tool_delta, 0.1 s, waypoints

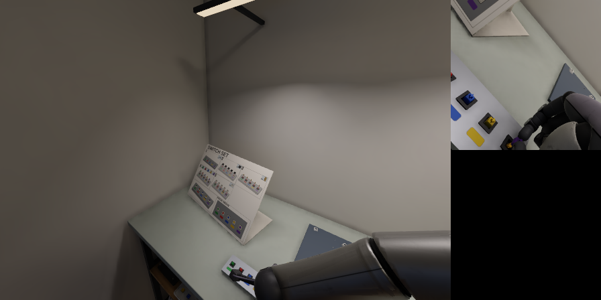R 130 537 288, -5 100 4, 60 0 80, 0, tips 15 28 90, 16 44 91, 6 36 61, -8 34 54. Base. Camera 561, 0 36 93, 100 0 0

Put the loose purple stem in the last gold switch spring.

R500500502t500500499i500499500m500500500r500500500 B500500500
